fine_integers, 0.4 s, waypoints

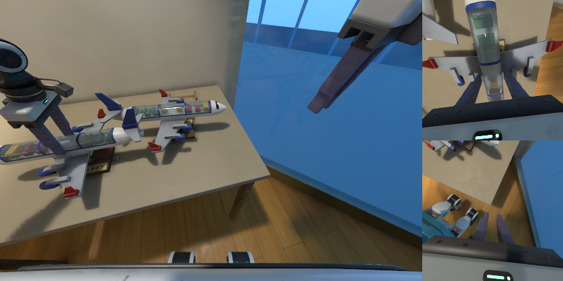R 402 -231 304, 8 5 -100, 51 -86 0, 23. L 444 474 129, -6 21 -98, -97 -25 0, 65. Base. Head 0 49. Camera 148 0 475, 66 0 -75, 0 -100 0
40179,-23147,30396,-30018,-8173,-1358,2325,44426,47423,12857,-23739,18295,2607,6543,0,0,0,-11,8514

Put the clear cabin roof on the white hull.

40189,-23083,30373,-30018,-8175,-1358,2325,44419,47442,17751,-23703,18444,2513,6543,9,2,3,-24,8506
